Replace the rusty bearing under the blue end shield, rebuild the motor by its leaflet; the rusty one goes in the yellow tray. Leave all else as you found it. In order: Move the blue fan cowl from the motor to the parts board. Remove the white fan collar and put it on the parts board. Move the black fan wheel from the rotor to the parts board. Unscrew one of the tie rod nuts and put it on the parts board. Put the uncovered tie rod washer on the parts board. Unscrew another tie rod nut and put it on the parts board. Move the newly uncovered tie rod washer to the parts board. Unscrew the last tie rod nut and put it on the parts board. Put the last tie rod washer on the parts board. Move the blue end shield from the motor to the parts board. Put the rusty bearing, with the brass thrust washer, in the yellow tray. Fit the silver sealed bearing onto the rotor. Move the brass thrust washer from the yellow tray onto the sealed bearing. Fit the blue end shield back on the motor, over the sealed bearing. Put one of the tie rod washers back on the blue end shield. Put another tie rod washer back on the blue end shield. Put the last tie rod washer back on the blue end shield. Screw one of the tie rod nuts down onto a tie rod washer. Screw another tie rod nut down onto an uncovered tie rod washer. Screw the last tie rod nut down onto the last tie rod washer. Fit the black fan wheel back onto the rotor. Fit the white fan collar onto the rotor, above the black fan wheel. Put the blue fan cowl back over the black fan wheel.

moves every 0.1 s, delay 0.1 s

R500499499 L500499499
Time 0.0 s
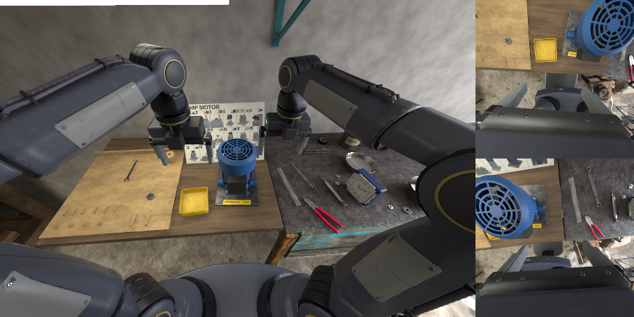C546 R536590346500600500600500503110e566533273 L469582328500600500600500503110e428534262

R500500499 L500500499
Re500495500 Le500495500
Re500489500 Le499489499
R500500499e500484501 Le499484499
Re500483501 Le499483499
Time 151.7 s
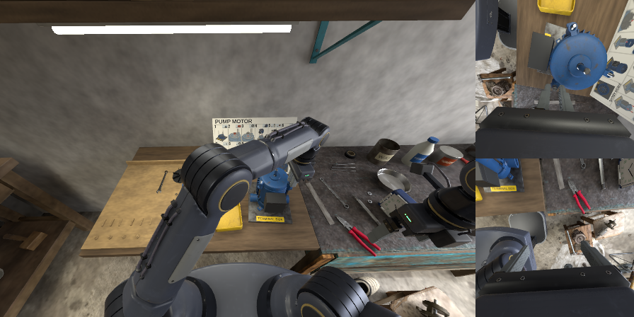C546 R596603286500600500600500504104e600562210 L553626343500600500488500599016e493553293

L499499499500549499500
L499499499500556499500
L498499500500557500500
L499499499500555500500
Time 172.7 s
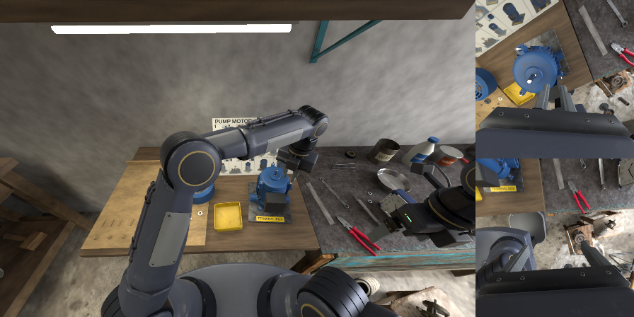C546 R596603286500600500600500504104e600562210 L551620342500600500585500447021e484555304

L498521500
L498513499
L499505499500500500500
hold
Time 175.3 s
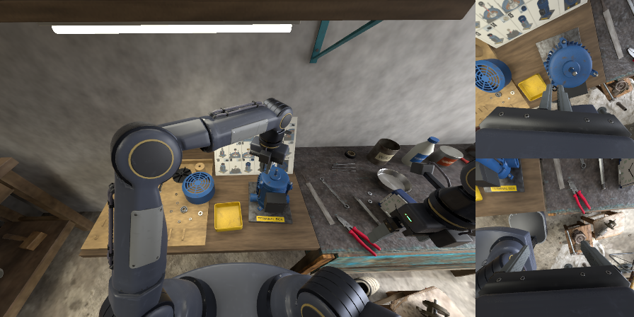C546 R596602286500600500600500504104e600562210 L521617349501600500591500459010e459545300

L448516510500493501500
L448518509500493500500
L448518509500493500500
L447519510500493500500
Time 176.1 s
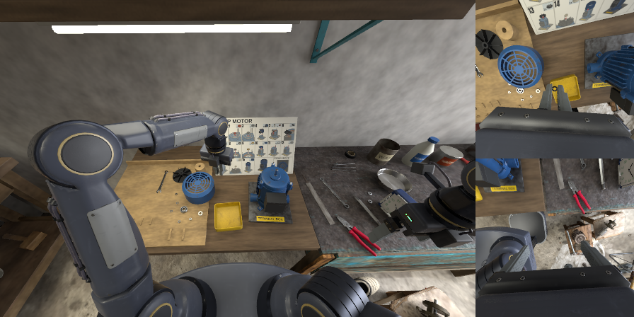C546 R596602286500600500600500504104e600562210 L479632357500600500597500477010e438543297

L448519510500493500500
L449518510500494500500
L449518509501494501500
L448519510501493501500
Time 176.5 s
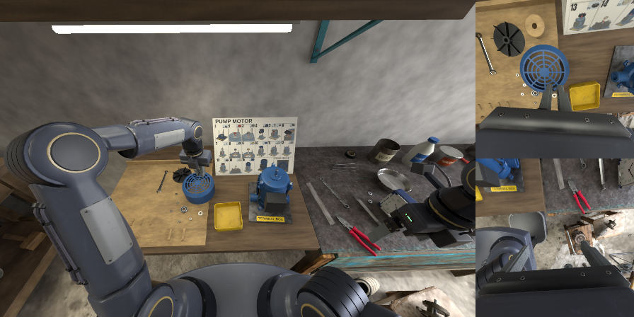C546 R596602286500600500600500504104e600562210 L458640362501600499599499487010e431545297

L449519509500493500500
L448519510500493500500
L449521510500493500500
L454526509501494500500
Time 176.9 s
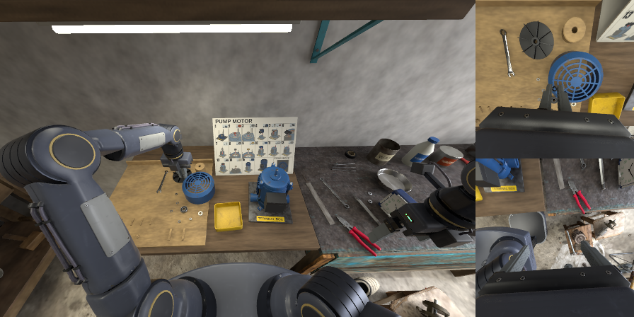C546 R596602286500600500600500504104e600562210 L437648366500600500600500497010e425550300

L460533507501495500500
L475539504501496501500
L487544502500498501500
L497538500
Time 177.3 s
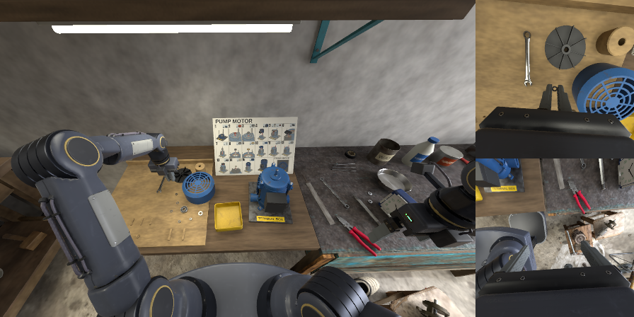C546 R596602286500600500600500504104e601562210 L423663369500600500600500504010e421558307

L500528499
L500517498
L500511498
L500504499
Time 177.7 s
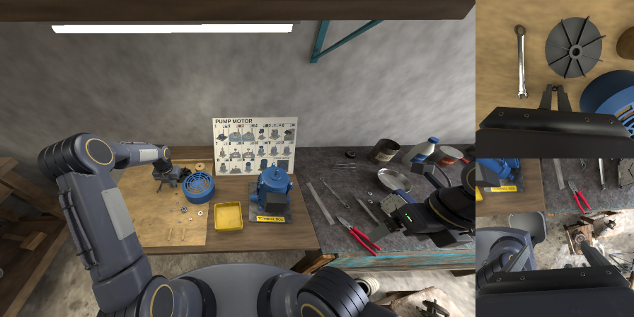C546 R596602286500600500600500504104e600562210 L422674369500600500600500503010e420562311

hold
hold
L500501499500500500511
hold
hold
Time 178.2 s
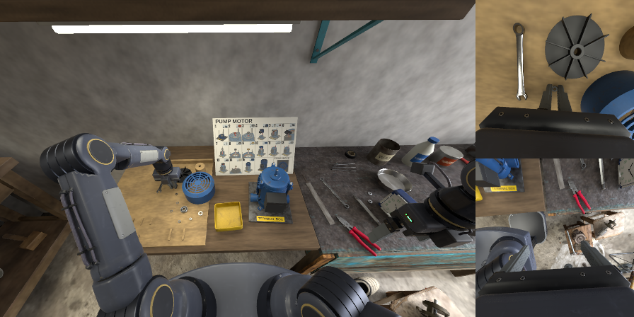C546 R596602286500600500600500504104e600562210 L422674369500600500600500503011e420562311

hold
hold
hold
L502495499
L502484499
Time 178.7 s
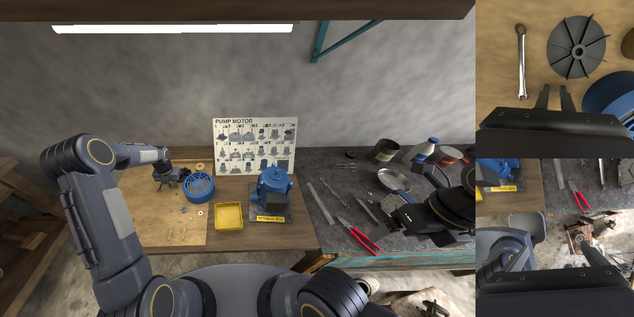C546 R596602286500600500600500504104e601562210 L422674369500600500600500504021e420562311

L501468500
L501454499
L507448498500502499536
L517448497500505499500
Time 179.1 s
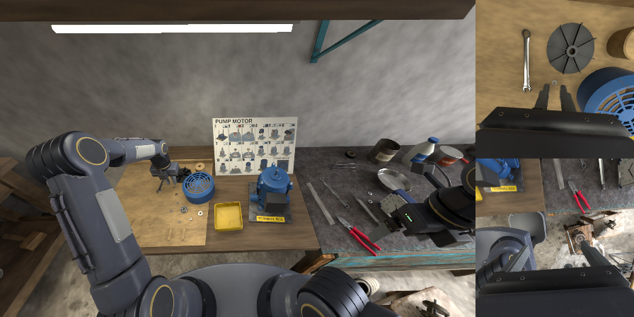C546 R596602286500600500600500504104e600562210 L423660369500600500600500503021e421554304

L530457495500508500500
L541467492500511501500e510486487
L549475491499514500500
L551479491499515500500
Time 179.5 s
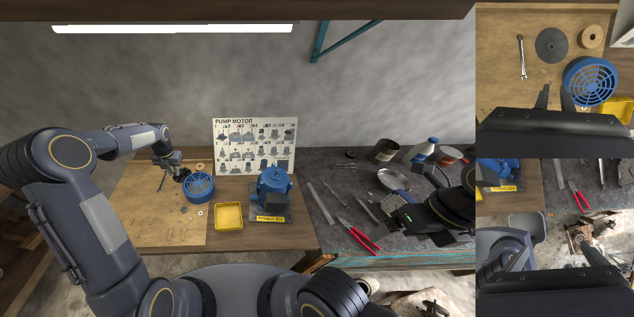C546 R596602286500600500600500504104e600562210 L434645367500600500600500493021e424549299

L552481491500515500500
L553481491500514500500
L554481490500514499500
L552482491500514499500
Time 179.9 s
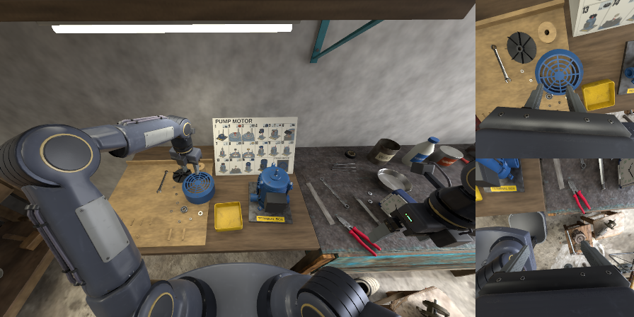C546 R596602286500600500600500504104e600562210 L458636363500600500595500469057e432545297

L552482491500515500500
L552481491500515500500
L551481491500515500500
L552481491500515499500
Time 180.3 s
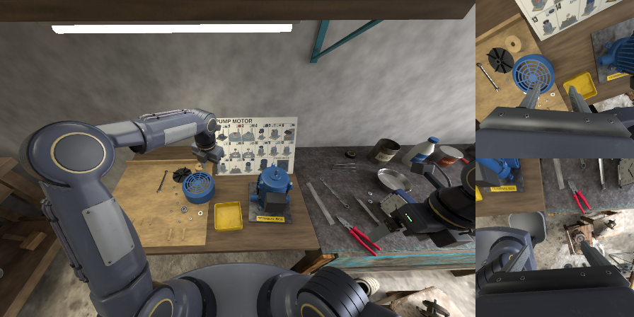C546 R596602286500600500600500504104e600562210 L480628360500600500587500450057e440544299

L553482491500515500500
L552482491500514500500
L552481491500514500500
L551481491500515499500
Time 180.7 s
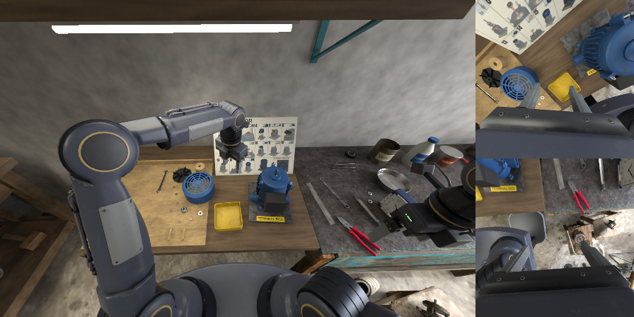C546 R596602286500600500600500504104e600562210 L502620357500600500574500433057e450546302

L553482490500515499500
L551485491500514500500
L553489490500515500500
L553494490500515500500
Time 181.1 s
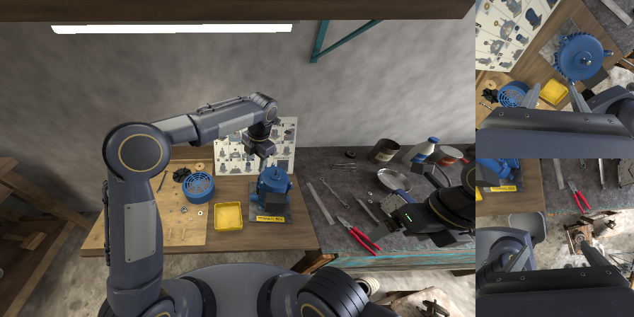C546 R596602286500600500600500504104e600562210 L524613353500600500558500419057e465550306

L541505492500511499500
L523520495500506499500
L506529499
L499529499
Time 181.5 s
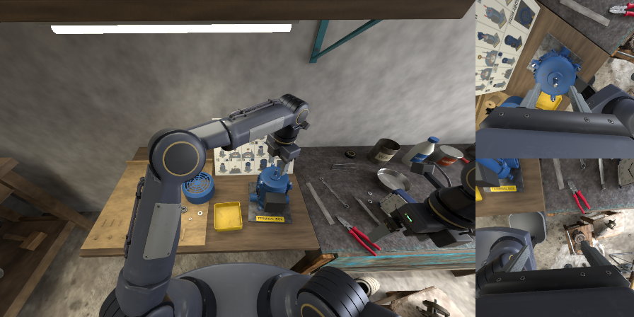C546 R596602286500600500600500504104e600562210 L539618351500600499547500412057e473554308

L499524499
L499516499
L499508499
hold
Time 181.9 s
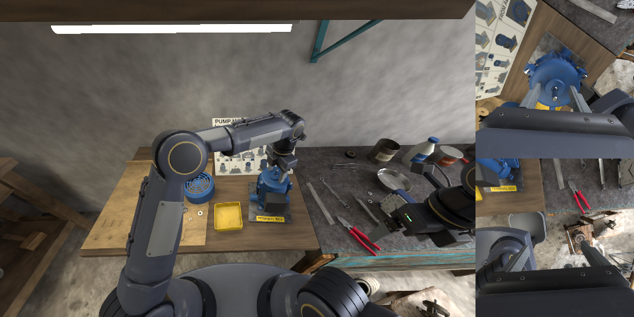C546 R596602286500600500600500504104e600562210 L539627351500600499547499412057e474556309

hold
hold
L499501499500501500460
L499500499500501500460
L499500499500500500460
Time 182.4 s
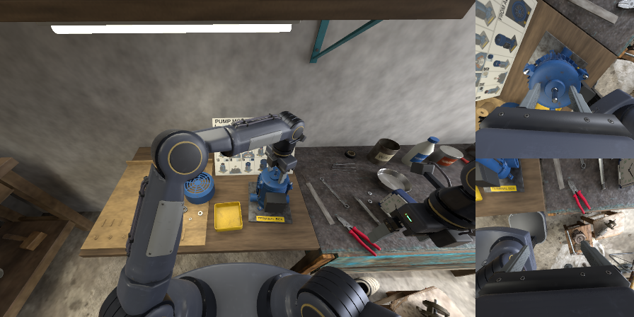C546 R596602286500600500600500504104e600562210 L539627351500600500546500411057e474556309

hold
hold
L499500499500500500460
L499501499500500500490
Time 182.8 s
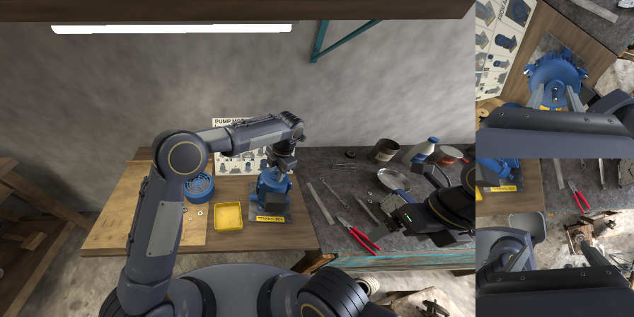C546 R596602286500600500600500504104e600562210 L539627351500600500546500411043e474556309

L499501499500500500490
L499501499500500500490
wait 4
L499492499
L499483499
L499474499
L499471499
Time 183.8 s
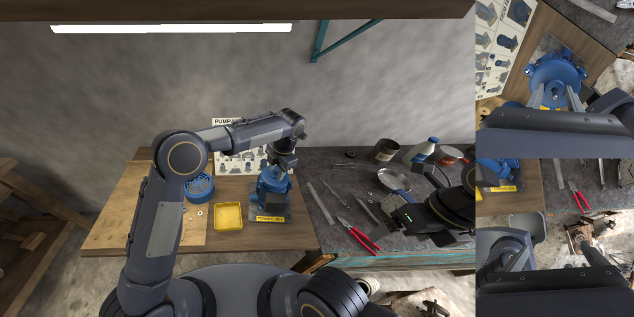C546 R596602286500600500600500504104e600562210 L539622351500600500546500411043e474555308

L499464499
L497460499
L485465498500497500500
L469474498500494500500e475487494
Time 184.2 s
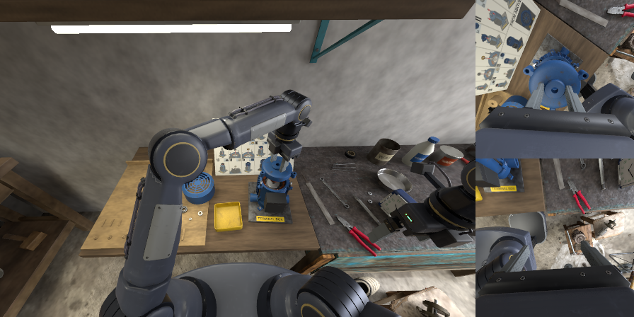C546 R596602286500600500600500504104e600562210 L537609351500600500548500412043e472552305

L454486499500491500500
L445494499500490500500
L442501498500489500500
L443505497500489500500
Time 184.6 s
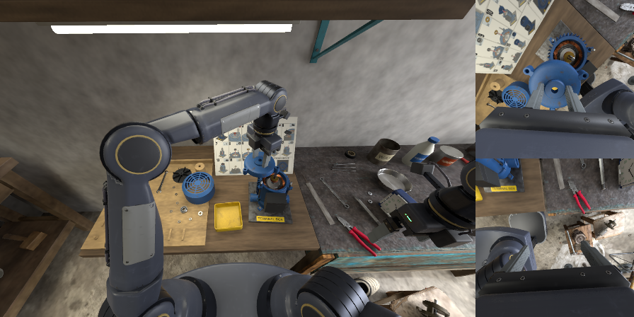C546 R596602286500600500600500504104e600562210 L516606351500600500559500419043e456545301

L442510498500488500500
L445514498500489500500
L445519498500488500500
L448520498500489500500
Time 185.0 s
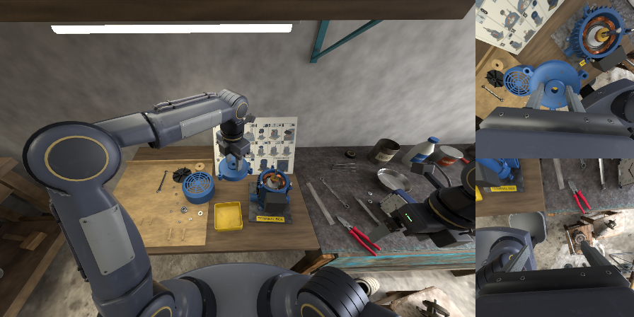C546 R596602286500600500600500504104e600562210 L493613350501600500572500431043e441541293

L448521498500489500500
L447521498500489501500
L447521498500489501500
L446522498500489500500
